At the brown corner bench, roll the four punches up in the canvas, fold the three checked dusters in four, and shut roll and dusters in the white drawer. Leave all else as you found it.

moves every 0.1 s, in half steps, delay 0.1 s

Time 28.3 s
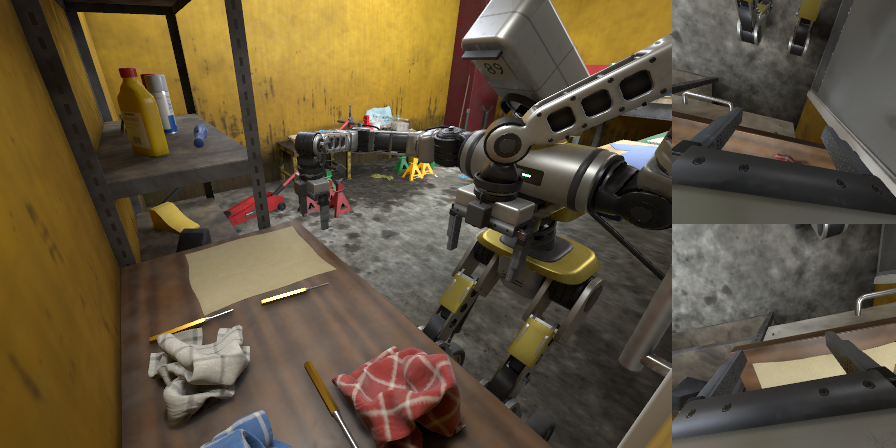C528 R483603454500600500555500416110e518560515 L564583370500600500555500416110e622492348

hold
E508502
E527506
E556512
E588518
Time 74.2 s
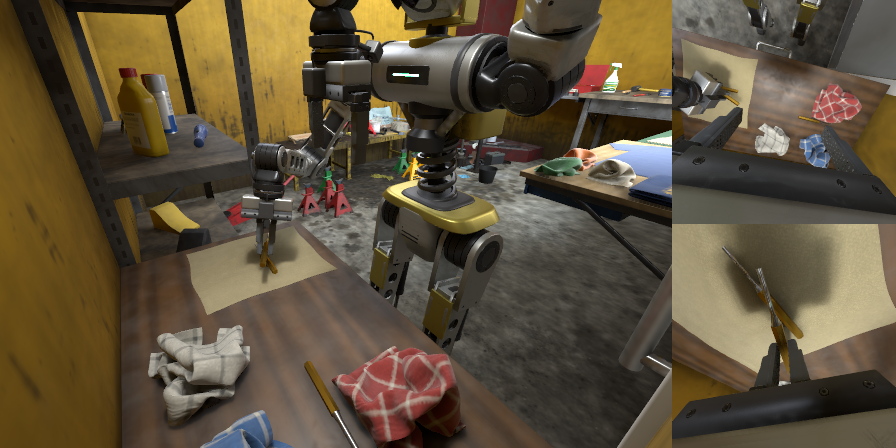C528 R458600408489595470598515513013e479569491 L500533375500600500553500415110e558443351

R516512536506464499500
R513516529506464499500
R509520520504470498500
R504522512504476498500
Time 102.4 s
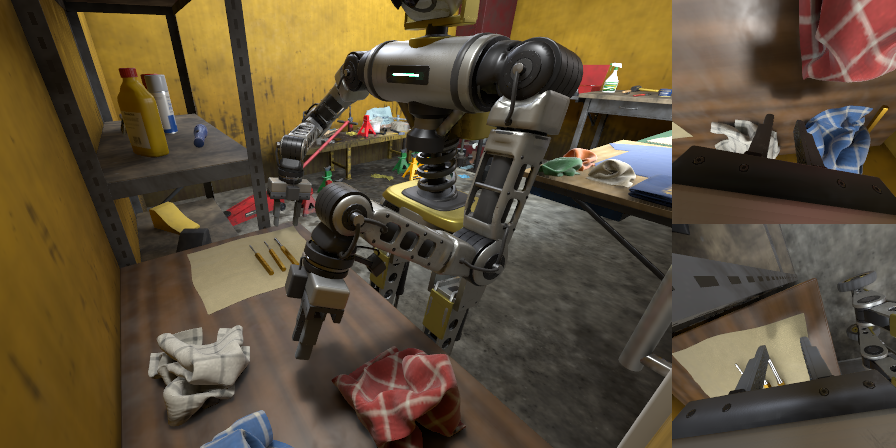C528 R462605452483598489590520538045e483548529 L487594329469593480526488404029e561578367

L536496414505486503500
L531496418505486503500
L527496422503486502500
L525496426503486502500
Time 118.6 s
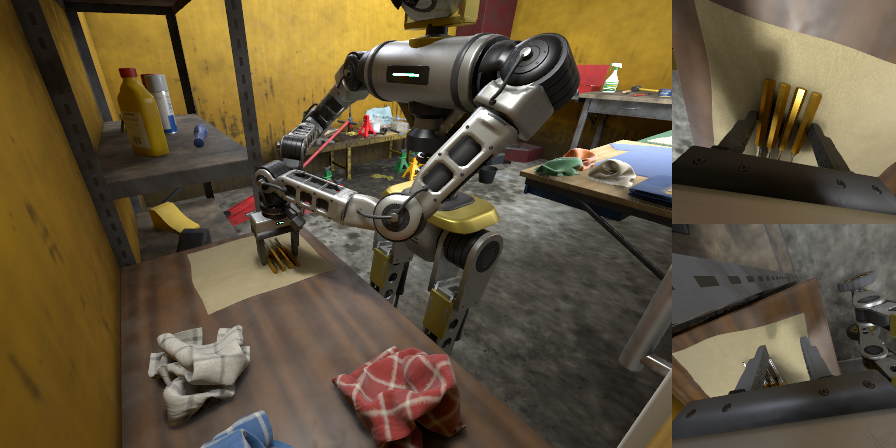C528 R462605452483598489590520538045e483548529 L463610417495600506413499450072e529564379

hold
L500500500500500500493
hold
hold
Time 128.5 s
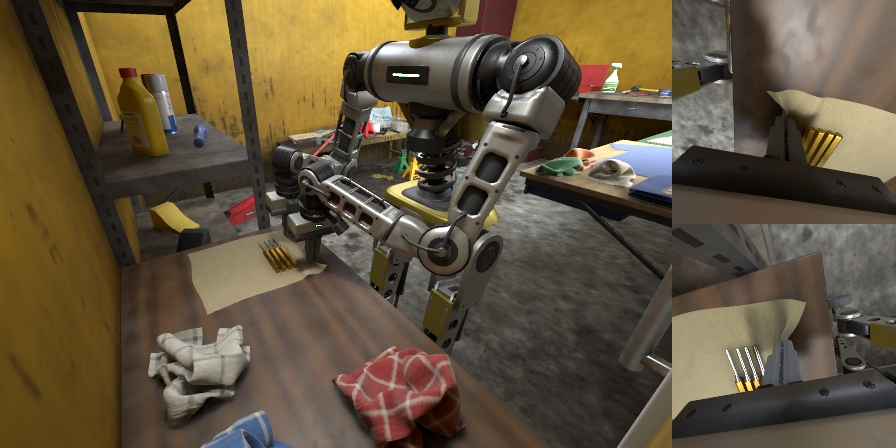C528 R465608444491599507586505550002e503577500 L483609413489599510414495450002e547574369

R488482493496500507500 L490482494495498509500
R488484493495500509500 L488484493494498506500
R486486492495500509500 L486486492494500506500
R484488492496500507500 L485488493496500507500
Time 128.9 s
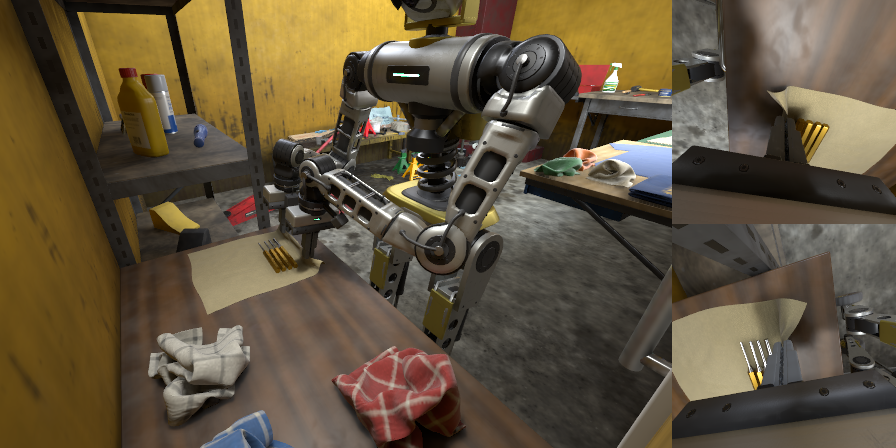C528 R463604442485599503586512550002e502577500 L481605411484599505415489449002e546573368

R483490490497498505500 L482490491496500507500
R481492488497498505500 L481492488496500507500
R481496488498500503500 L483496490
R483500490 L485500491
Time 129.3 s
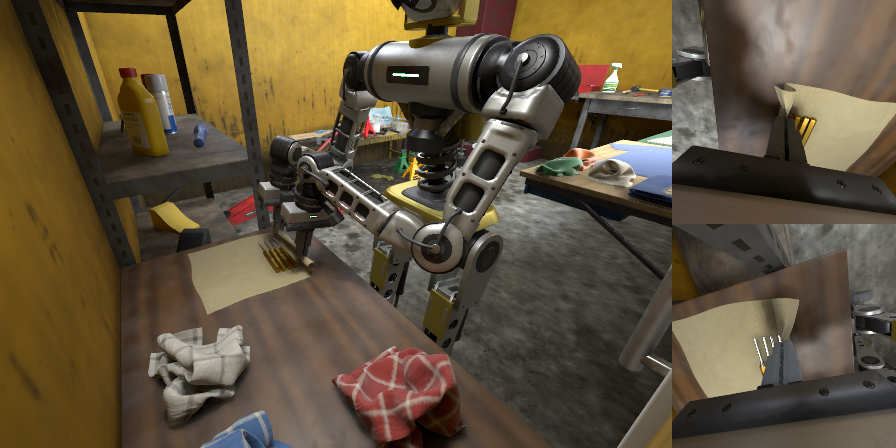C528 R459602440481598500585516550002e500576499 L477603409479598502415483450002e544572367

R483504490 L482502491
R485506491501500498500 L483506490501500498500
R485508491502500497500 L485508491502500497500
R485508491502500497500 L486508492504500498500
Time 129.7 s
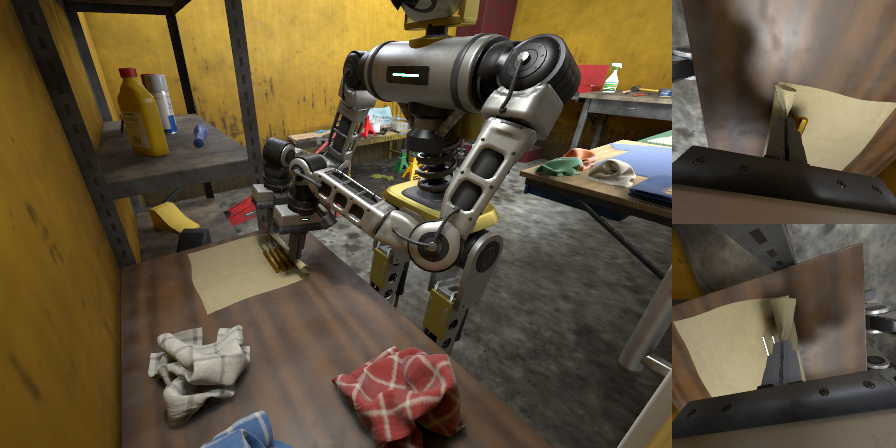C528 R455603438482598501585515550002e497576497 L474604407480598503415484450002e542571367

R485510493503500495500 L488510493505500496500
R487512494503500495500 L488512493504500493500
R491510495503500495500 L489510495503500495500
R493508496502500497500 L493508496502500497500
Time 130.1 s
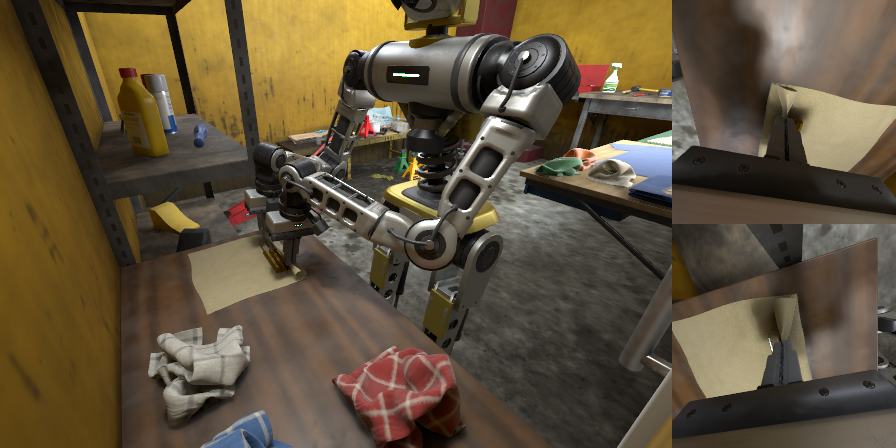C528 R452605436485599503586511550002e494576493 L471606406484598506415489449002e540570367

hold
hold
hold
hold
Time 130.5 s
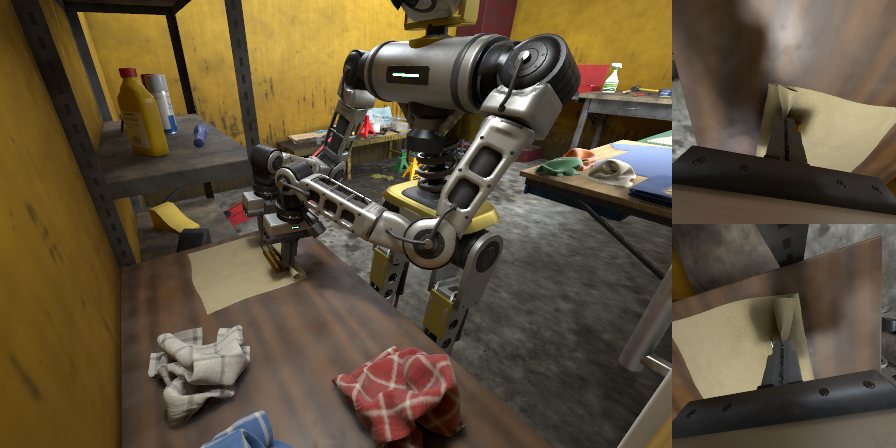C528 R452606436487599504586510550002e493576492 L470606405485599507414490449002e539570367

hold
R500498500501502498524 L498498499501502498523
R498496499500502500540 L498494499501502498540
R497494498499500502539 L498492499500500500527
R498492499498498503526 L498492499499500502517
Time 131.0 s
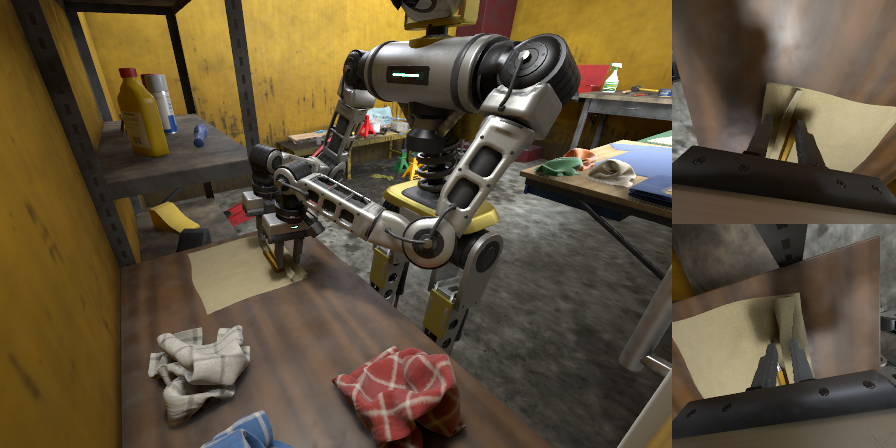C528 R451605436487599504586510550043e493576492 L470606405485599507414491450043e539569367

R500492500498500503500 L498492499498500503500
R500494500498500503500 L500492500
L500496500
hold
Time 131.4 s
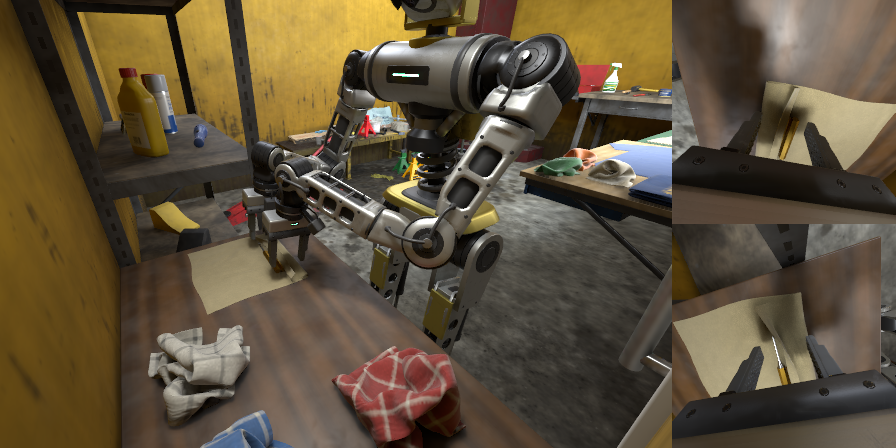C528 R451604436484599503586512550060e493576493 L470604405484599506414489450060e539569366

R500500500
hold
hold
hold
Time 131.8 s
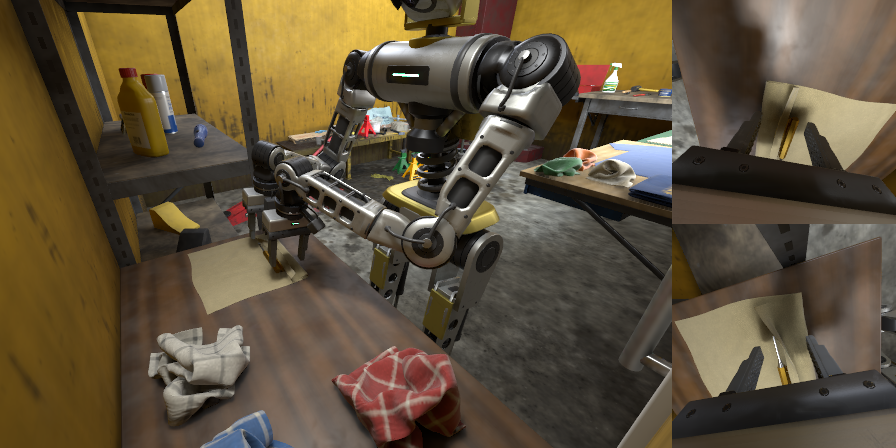C528 R451604436484599502586512550060e493576493 L470604405484599506414489450060e539569366

hold
R500504500501500498500 L498502503
R501508498500500496500 L495506509501500498500
R500510496500500496500 L491508511504500498500
R499510497501500494500 L489508510504500498500
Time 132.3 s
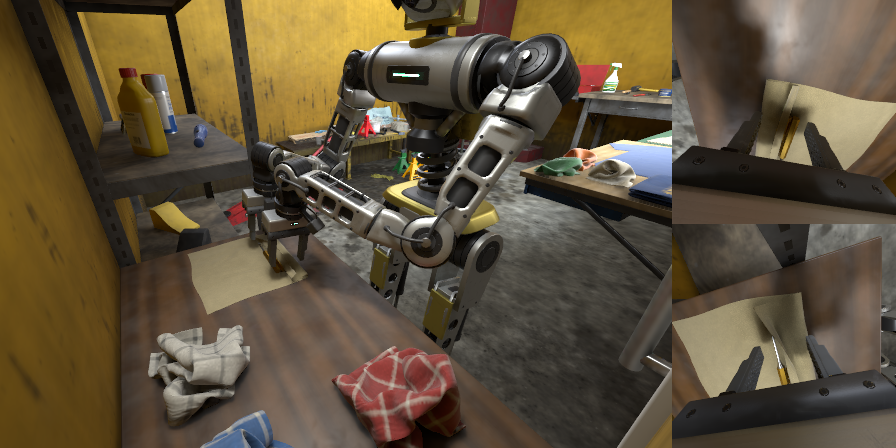C528 R451605435486599503586511550060e493576492 L469605406485599507414490450060e538569368

R498508496 L490506505
R493506496500500496500 L490504501503500499500
R491504495 L488502497
R490500494500500500500 L487502494
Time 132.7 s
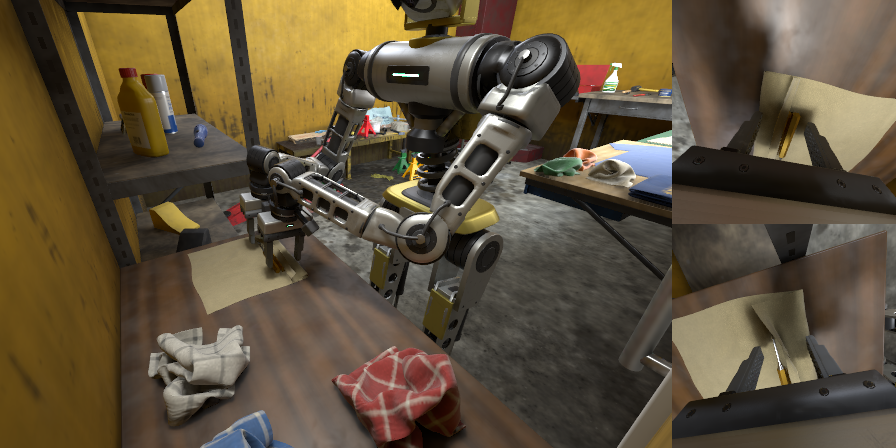C528 R450607435490599503586507550060e492576490 L467606407486599509414492450060e536568368

R486500492 L486500492
R483500490 L483500490
R482502487 L481500488
R482502487 L483500490
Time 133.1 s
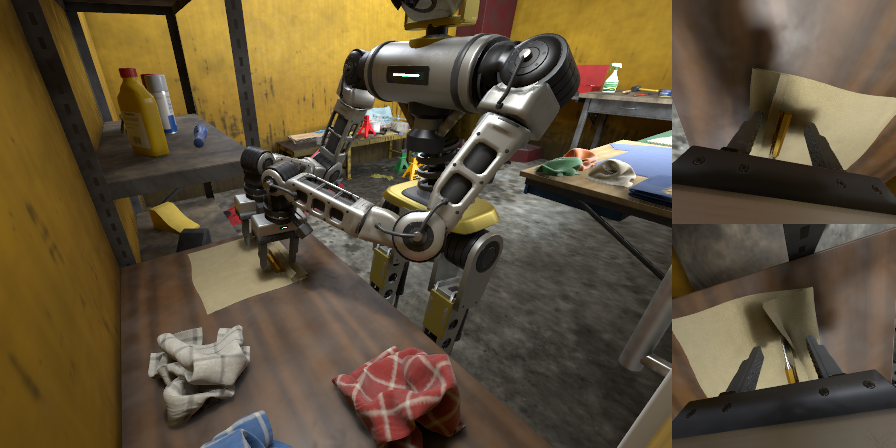C528 R447607432490599504586507550060e489575488 L463606405486599509414492450060e534566368

R483500490 L483500490
R485500491e496498483 L483500490
R485500491 L485500491
R485500491 L485500491
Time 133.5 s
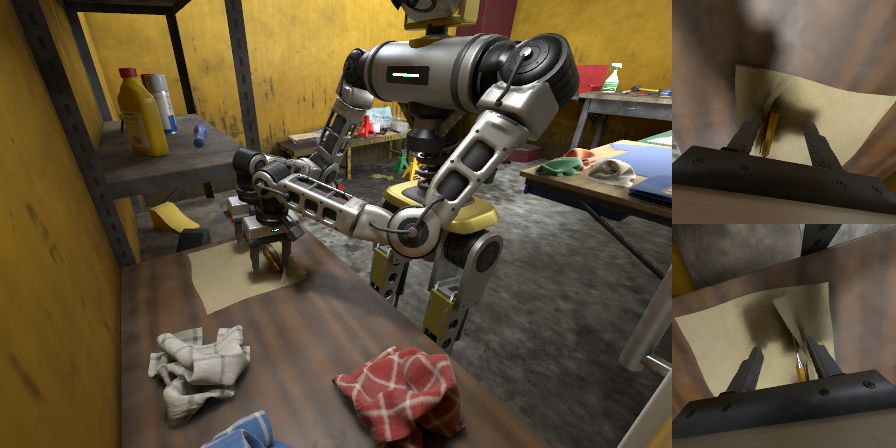C528 R444607430490599504586507550060e488575485 L460606403486599509414492450060e532565368

R485502491 L485502491
R486502489 L484500492
R486500489 L485500491
R485500491 L485502491
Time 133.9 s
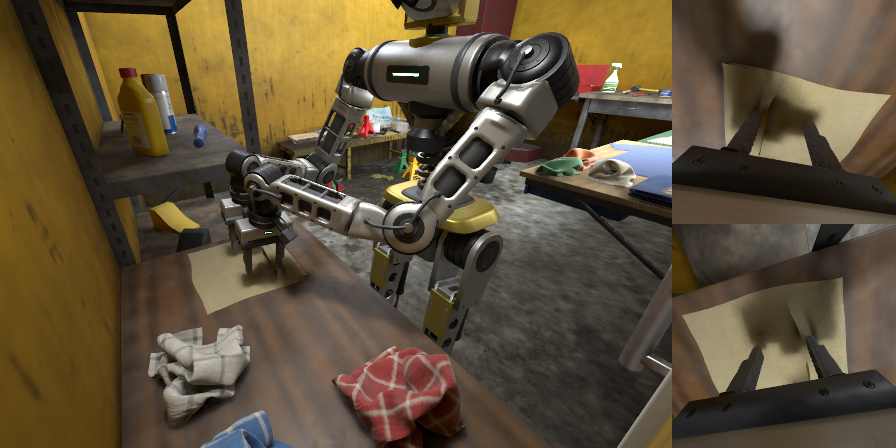C528 R441607428490599503586507550060e486574483 L456606401486599509414492450060e530563368

R485504491 L485504491
R486506492 L486504492
R488504493 L489504495
R493502496 L492504498
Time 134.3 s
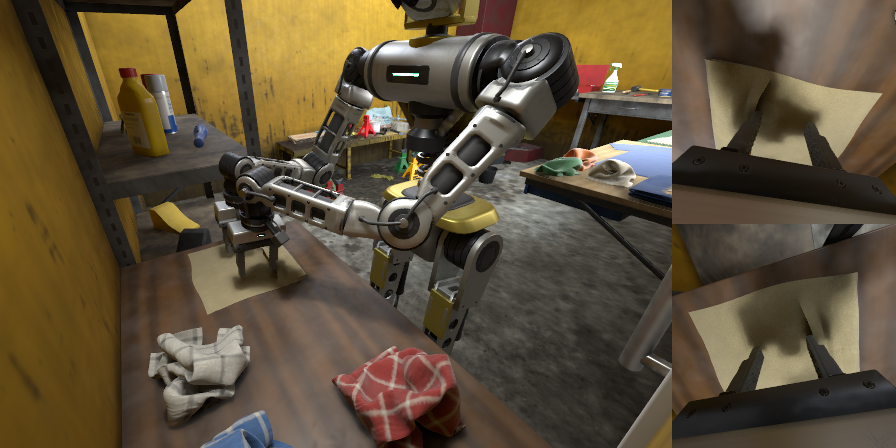C528 R437608426490599504586507550060e484573480 L453607399486599509414492450060e528561369

R497502498 L495502497
hold
L500500500
hold
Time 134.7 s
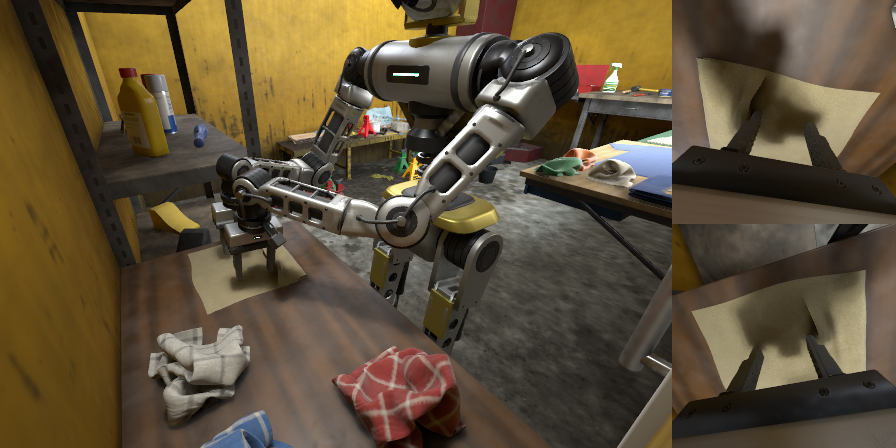C528 R436608425490599503586507550060e483573479 L452608398486599509414492450060e527561369

hold
Re517510484
Re533518466
Re539518460
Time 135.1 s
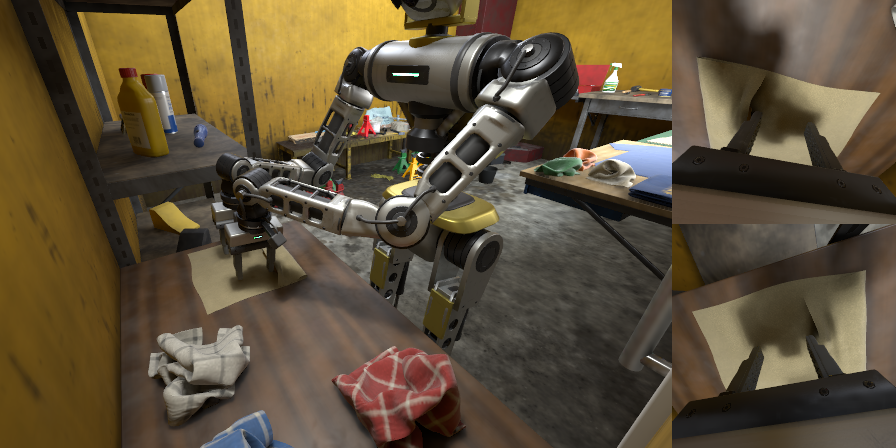C528 R436608425489599503586508550060e485574478 L452608399486599509414492450060e527561369

Re537512459
Re531508465
hold
hold
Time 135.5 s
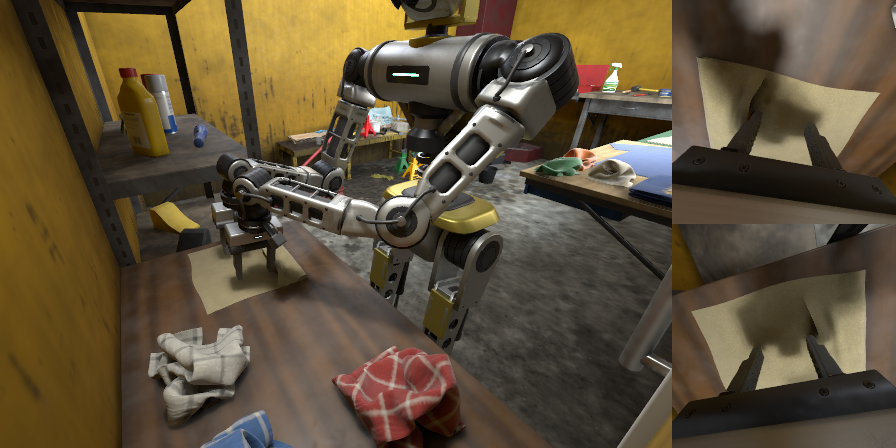C528 R436608425490599503586507550060e492577470 L452608399486599509414492450060e527561369

hold
R491498495500500500496 L494498494502500501497
R483496490500500500489 L488496485503500502489
R475494483501500498500 L480496476505500503500
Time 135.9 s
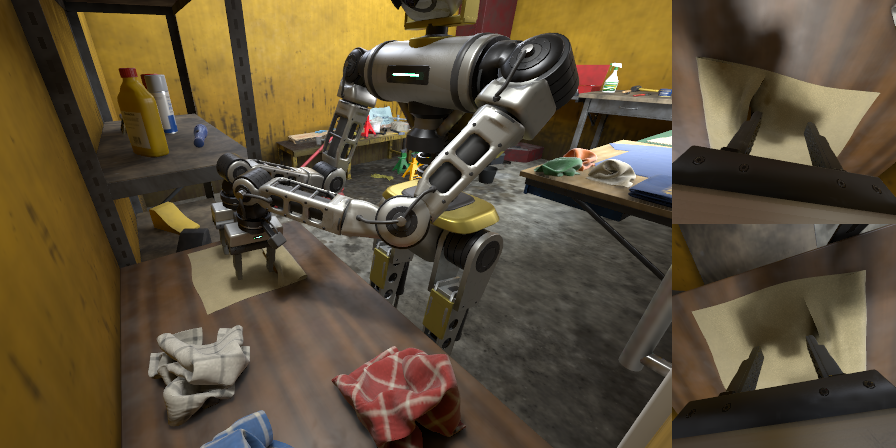C528 R436608425490599503586507550060e492576469 L452607398485598510414492450056e527561368

R471494478501500498493 L476496471505500503493
R467496477 L474496470507500504500
R467498477501500498495 L472496469507500504495
R467498477 L473498467507500504500
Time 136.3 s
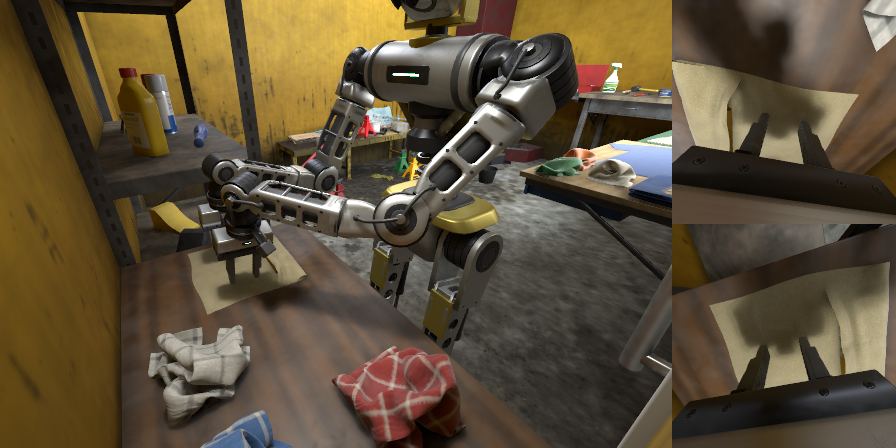C528 R430607421491599504586506550042e486573464 L447607392483598514414492449042e526559366

R468498480501500498495 L475500468508500502496
R469500481502500497500 L475502468507500500500
R469502478502500497496 L474502470507502500495
R469504478 L474504470507502500500
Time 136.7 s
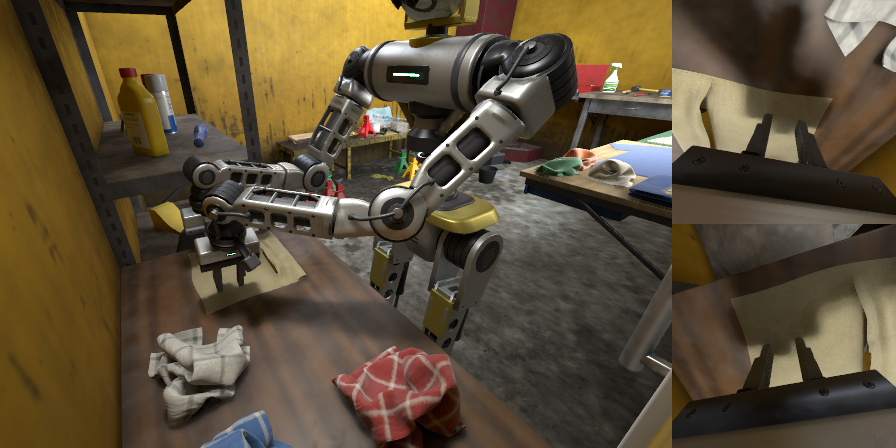C528 R423607416493600506586503550032e480568459 L441607385482596519414494449033e523555365

R469506481501500498500 L474506470
R476506485502500497500 L480506476504500500500
R483504490 L486504484
L494502491
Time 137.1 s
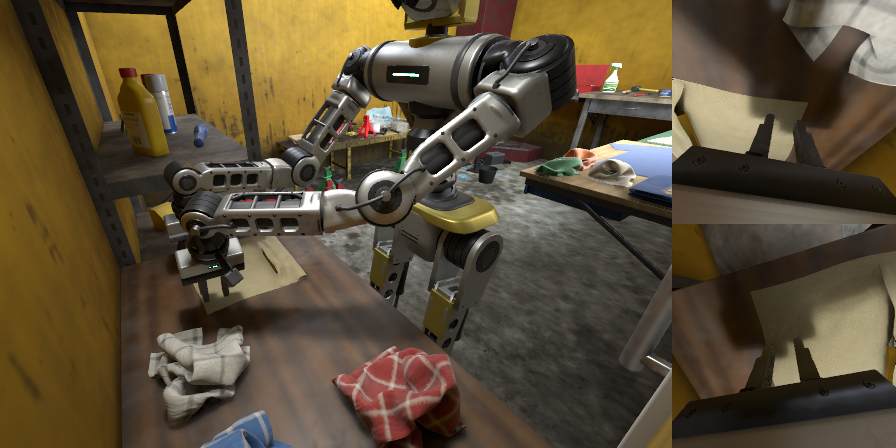C528 R416608412496600507586500550028e473561453 L435608379482595525414497450028e517547365

R498500499502500501497 L498500496500500500500
hold
hold
hold
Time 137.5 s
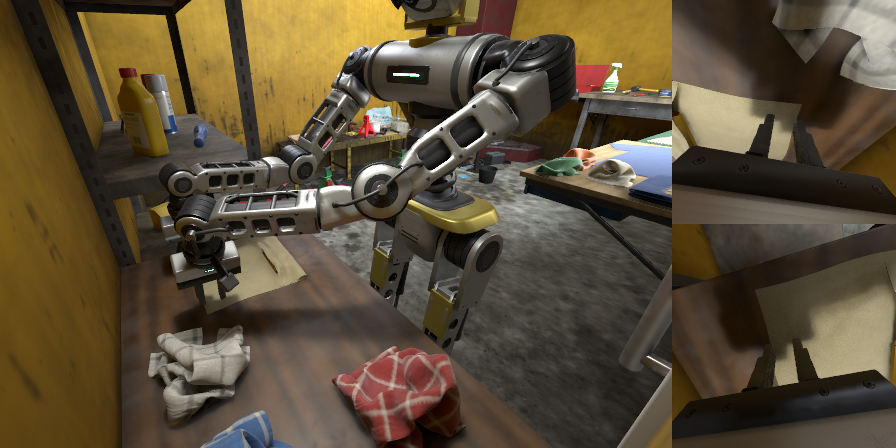C528 R415608411495600508586500550025e473561453 L435608378482595525414497450028e516547365

hold
R500502500 L501504503
R500506500498500499500 L502506504501498498500
R500508500 L502506504
R500506500 L503506502503498499500
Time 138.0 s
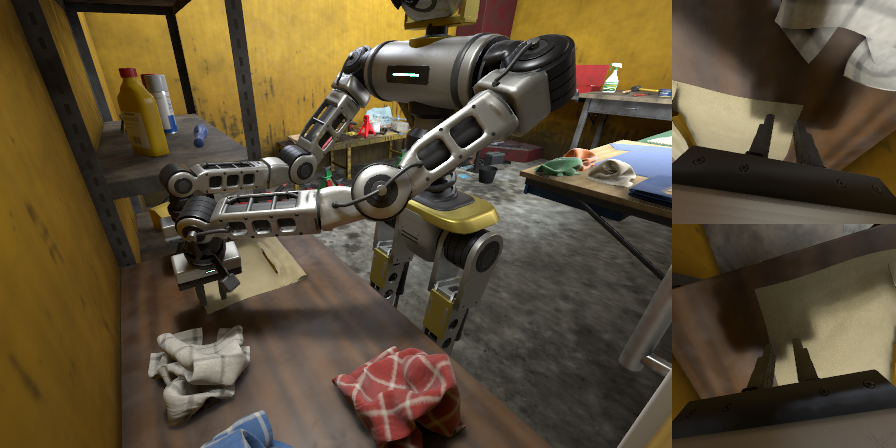C528 R415609411496600507586500550025e473561453 L435609378483595525414498449028e516547366

R502506501 L505508503
R502506501 L503506502501500498500
R500504500499500502500 L501504503
hold
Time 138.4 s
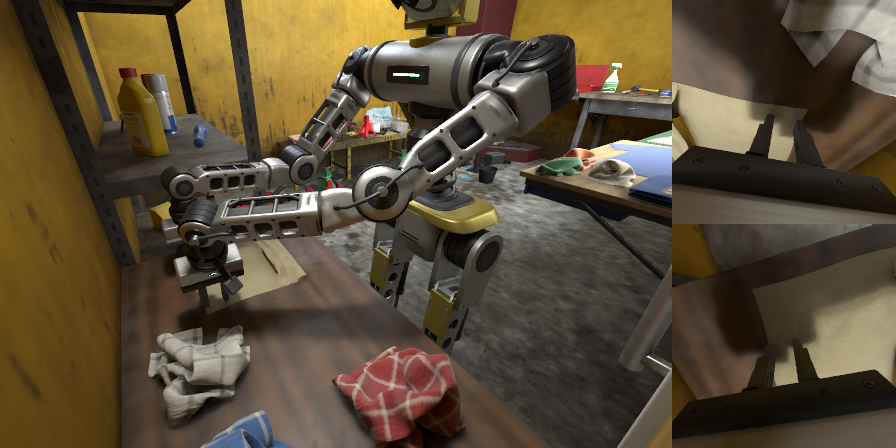C528 R415611411495600507586501550025e474561453 L436610379483595526414499448028e516547366

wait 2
R500502500
R500504500 L500504500
R500506500 L499506502
R500506500 L499508502500500500497
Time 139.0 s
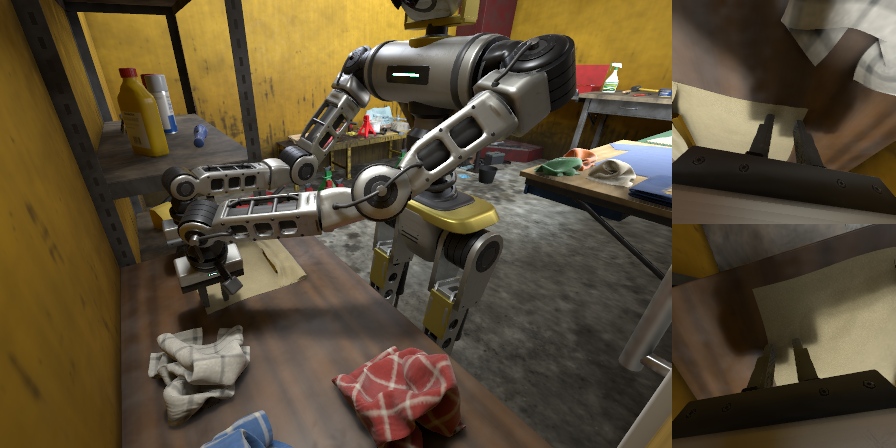C528 R415611411495600507586501550025e474561453 L436611379483595526414499449028e516547367

R499508502 L499510502
hold
hold
R499510502
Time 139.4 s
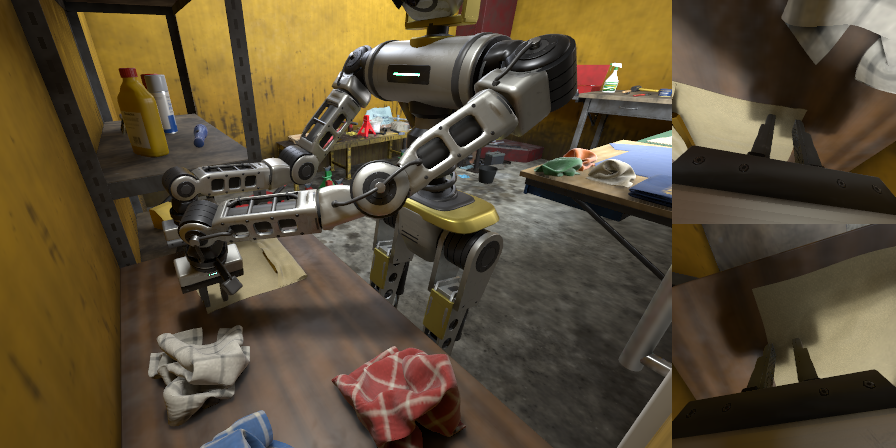C528 R415611411495600507586501550025e474561453 L436611380483595526414499449025e516546367

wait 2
R501508503500502500497 L500510500500498500497
L502510501
R503510502500500500496 L503510502500500500496
R503510502 L505510503
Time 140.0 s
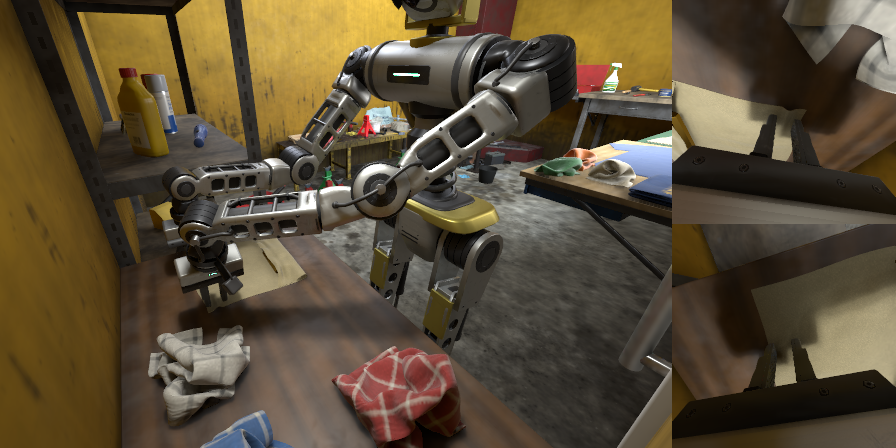C528 R416611412495600506587501550019e474562453 L436611380483595526414499448018e516547367

R504508505501500498497 L506510501500500500497
L506510501
R505508503500500500496 L504510500499500497496
L506512501
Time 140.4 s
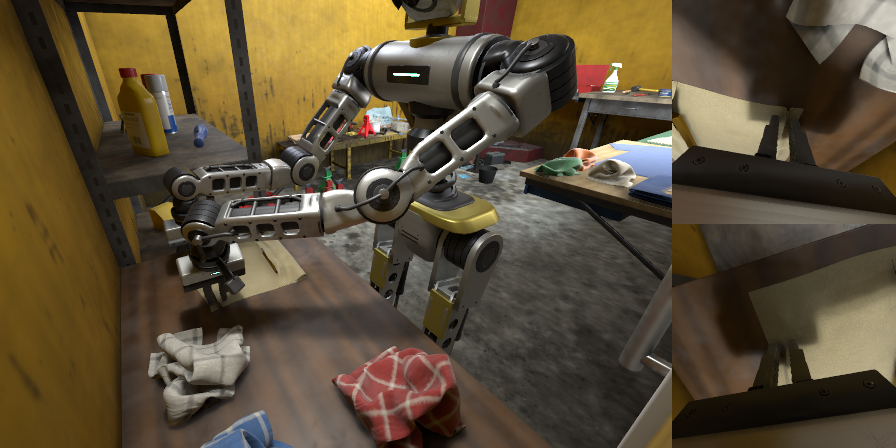C528 R416611412495600506587501550012e474562454 L436611380482595526414498448011e517548366

R504508505503500499497 L506512501500500500497
R504508505 L508512502
R505508503501500498497 L506512501499500497497
R505508503 L508512502
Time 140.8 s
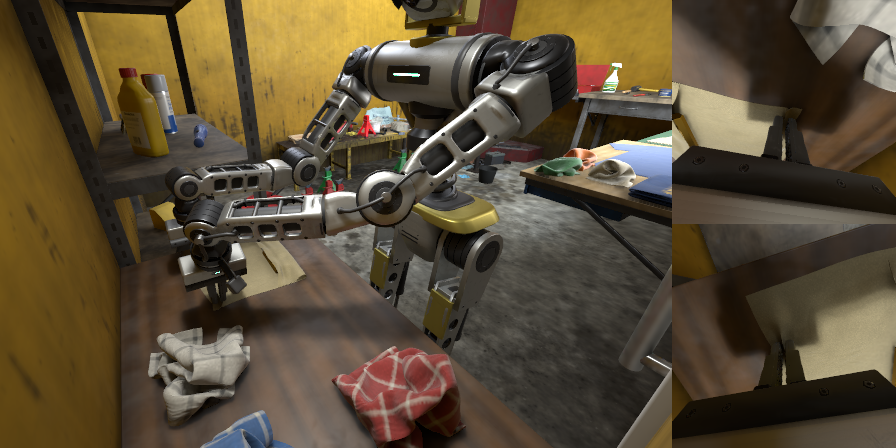C528 R417611412495600507587501550002e475563454 L437611381482595526414498449002e518549366

R504508505500500500500 L508512502
R504508505
R504508505 L506512501
hold
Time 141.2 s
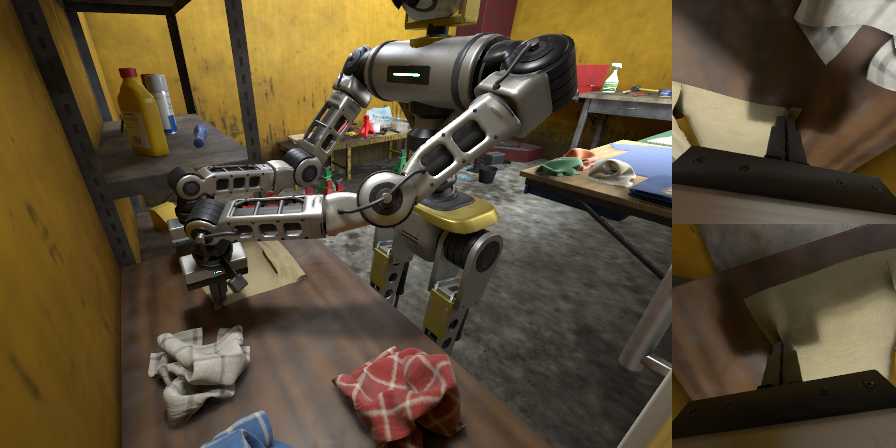C528 R417611413495600506587502550002e476564455 L437611381482595526414498449002e518550366

hold
R502506501
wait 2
R502496501499500502500 L506502501497500501500
R503482502497500505500 L508490502493498503500
R507464504494498510500 L508472502489498507500
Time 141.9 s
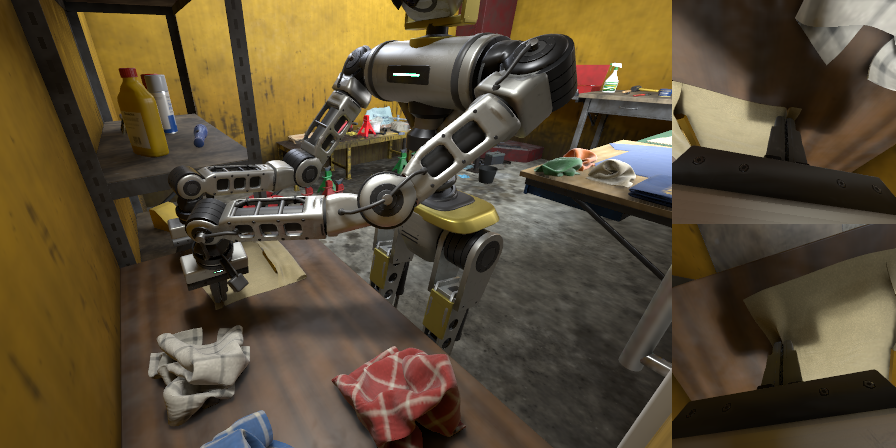C528 R418610413494600506587503550002e477565456 L438611381482595524414497448002e520552365

R510456506492498514500 L510456504487500510500
R514454508491500515500 L516456508485498512500
R517456510488500519500 L519458512484498514500
R524460515488498519500 L524460515483498516500
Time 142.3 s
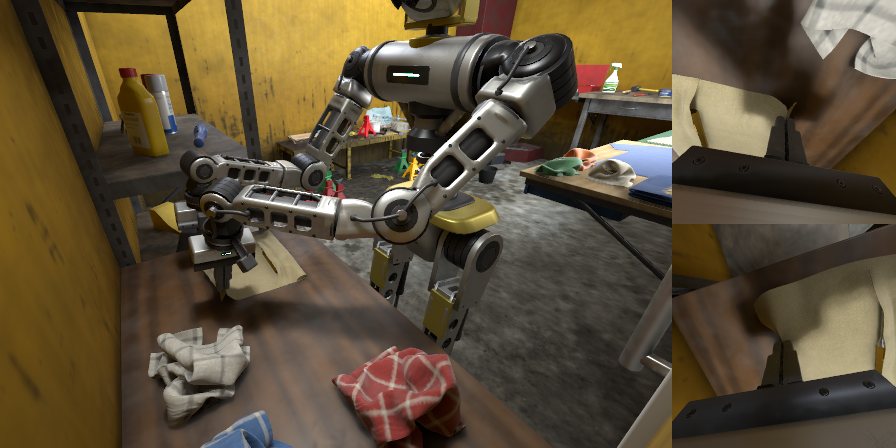C528 R420602414485599500586513550002e480569460 L440603382475596515416486448002e525556362

R527462517488498519500 L527460517483496516500
R530464516488500519500 L529464518483496516500
R530468516490500517500 L529468518484498514500
R531470519490498517500 L532470520485498512500
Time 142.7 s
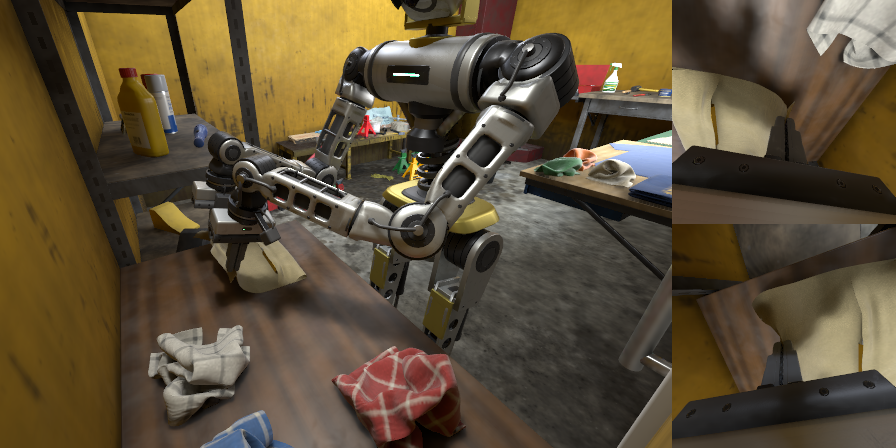C528 R426593418470595491582531548002e487574468 L446594386463593502420469449002e531561359

R534472521490498517500 L534472521486496515500
R536476522491500515500e546518533 L536476522486496515500
R537480520491500515500 L536478522485498512500
R539486521493500512500 L539484521488498509500
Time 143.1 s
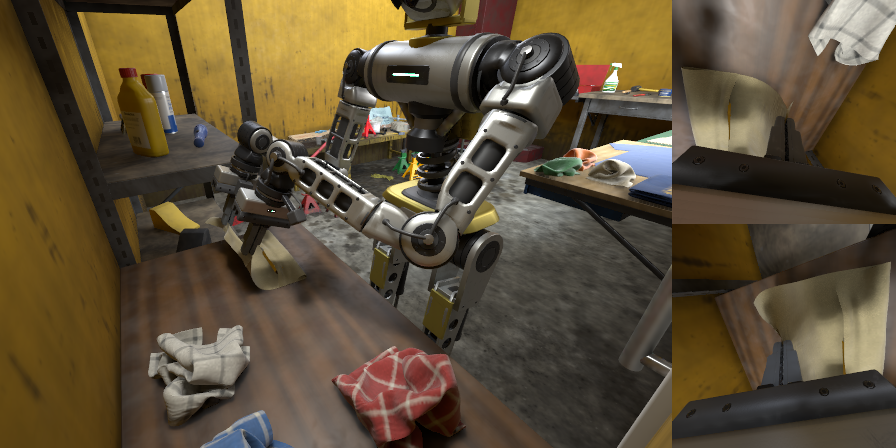C528 R434586423457588482576546546002e499579478 L454587391452587490426454452002e537565359

R541488525495500509500 L540488522491498506500
R544490525496498507500 L543492526494498506500
R544494525496498507500 L543494526494500506500
R543498526 L543498526496500502500
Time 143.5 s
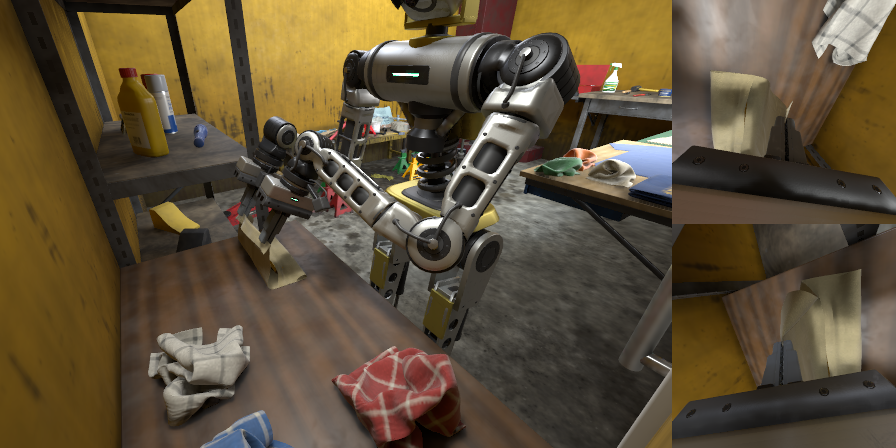C528 R442584427451585478573553544002e505580484 L462584395448584484429447454002e540567360

R544502525 L543502526
R545510526503502495500e540500522 L544510527503500495500
R544518527504502493500e540500520 L545518526504500493500
R543522526505500491500e536498525 L544522525505500491500
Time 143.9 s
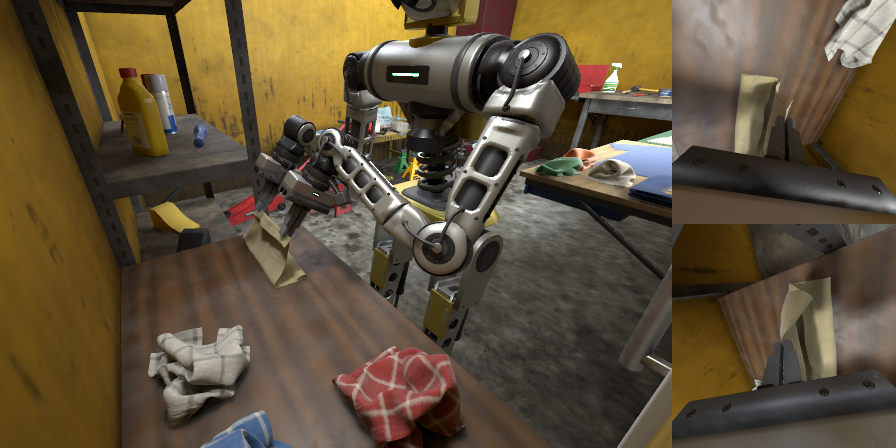C528 R452584433451584478572553544002e514581491 L472585401448584484429447454002e544570362

R540524522506500490500e532494524 L541524525505502491500
R539530521506500490500e531492522 L537530523506502490500
R537536520507500488500 L537536520507500488500
R534540521507500488500 L535540519508500486500
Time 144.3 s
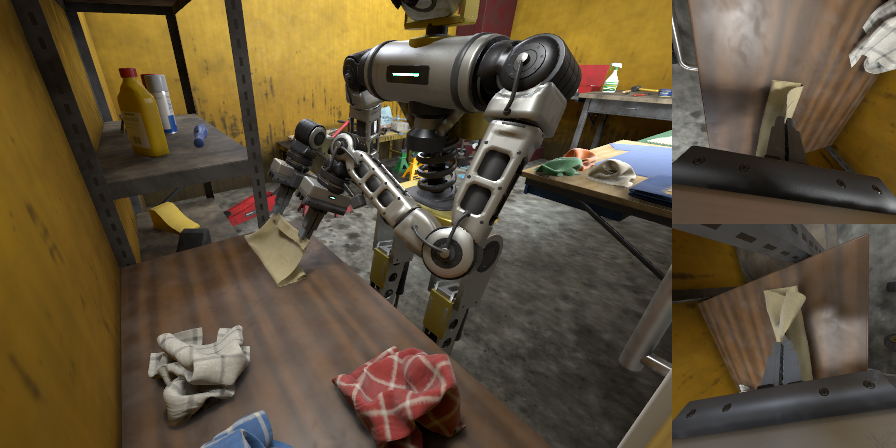C528 R462591439458589483576545546002e524579498 L482591407454588488425455452002e550574364

R531542519508500486500 L531542519508502486500
R529546518508502486500 L529544518508502486500
R526546516508502486500 L526544516508502486500
R520536513507500488500 L520538513506500490500
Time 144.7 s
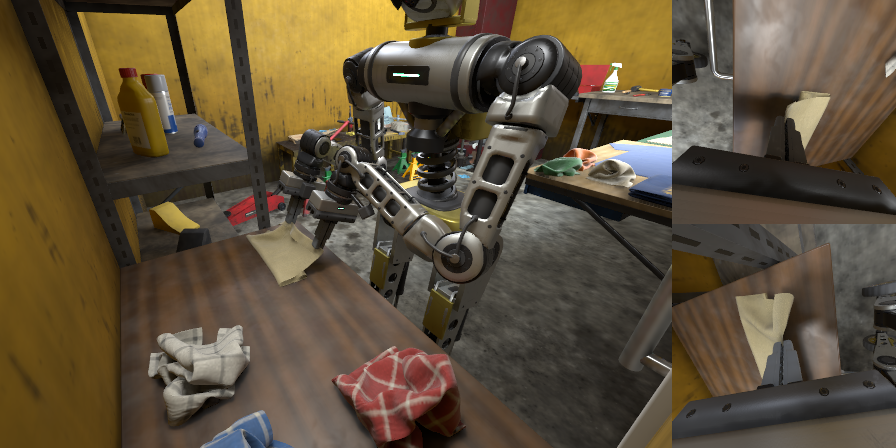C528 R469600443467594489581535548002e529578501 L489601411463593494420466451002e555577365

R515526507505500491500 L512526507504500493500
R507514504 L508514502503500495500
hold
hold
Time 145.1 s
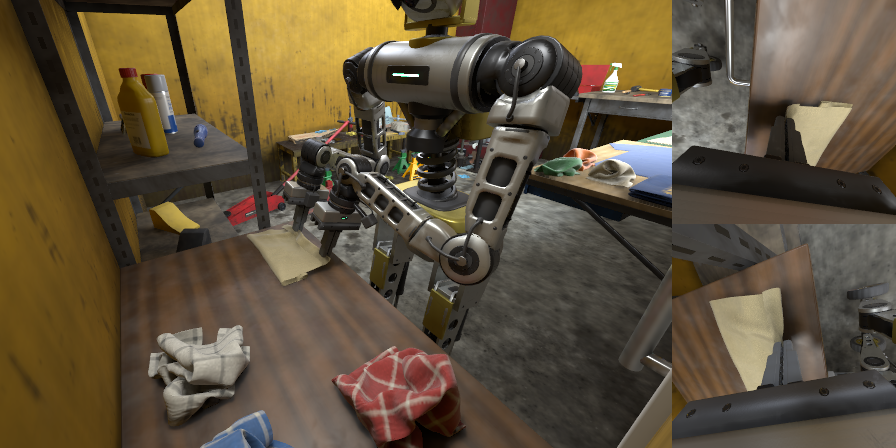C528 R471605444471595491582529549002e530577502 L491606413468595497419471450002e557577366

hold
hold
R498500499501500498507 L499498502500502500507
R498500499502500497526 L499498502499502497526
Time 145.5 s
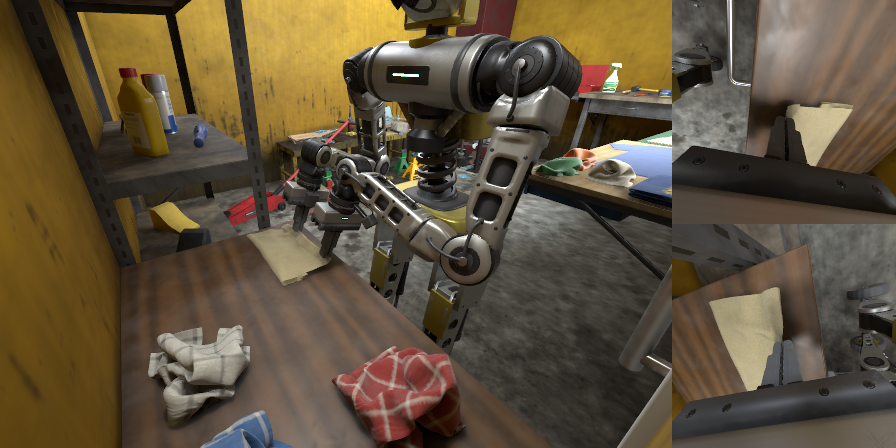C528 R471605444472596492583529549004e529577502 L491605413468595497418471450004e557577366

R498500499501500494500 L497496501501502494500
R498498499502500492529 L497494501502502492529
R499496497504500490500 L497496501504500490500
R497496498506500490503 L496498500506500490504
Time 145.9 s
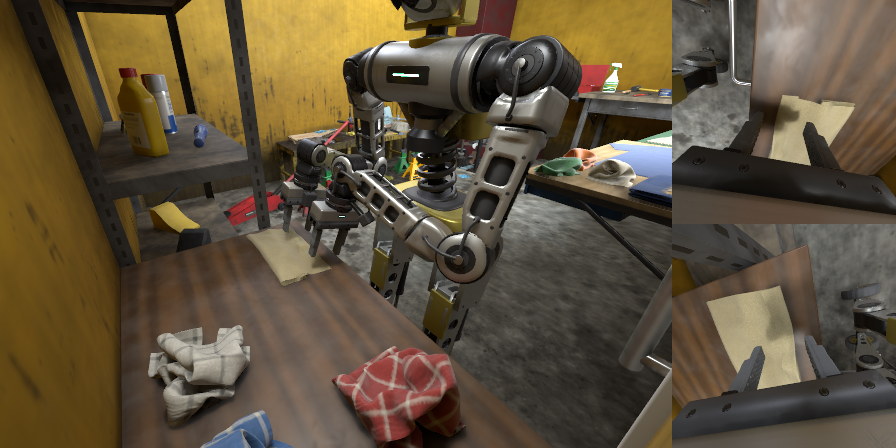C528 R471605444477597494584523549057e526579499 L491604413474596499416477450057e554577367

R498506499507500488500 L496506502506502490500
R502514501507500488500 L498514503507502488500
R503518502507500488500 L499520506507500488500
R503520502506502490500e498502485 L500520507506500490500
